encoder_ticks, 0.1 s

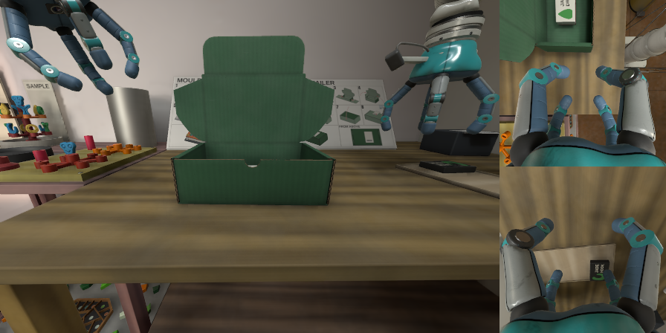R joints 98 72 -84 94 -73 90 -96, 486 -326 106, -2 -1 -100, 74 -68 -1, 97, tips 0 -55 123, 55 0 123, 0 55 123, -55 0 123. L joints 107 79 -84 112 -50 68 -83, 411 188 176, 1 -47 -89, -71 -62 32, 50, tips 0 32 123, 32 0 123, 0 -32 123, -32 0 123. Torso joints 389. Base. Head 0 17. Camera 171 0 125, 96 0 -30, 0 -100 0
3163,2869,1090,3122,1222,3068,958,97,0,-55,123,55,0,123,0,55,123,-55,0,123,3263,2945,1096,3327,1481,2821,1099,50,0,32,123,32,0,123,0,-32,123,-32,0,123,389,0,0,2048,2047,2243

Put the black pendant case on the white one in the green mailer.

3142,2886,1083,3040,1208,3075,847,97,0,-55,123,56,0,123,0,55,123,-55,0,123,3263,2944,1096,3327,1480,2821,1100,50,0,31,123,32,0,124,0,-32,123,-32,0,123,389,0,0,2048,2047,2244
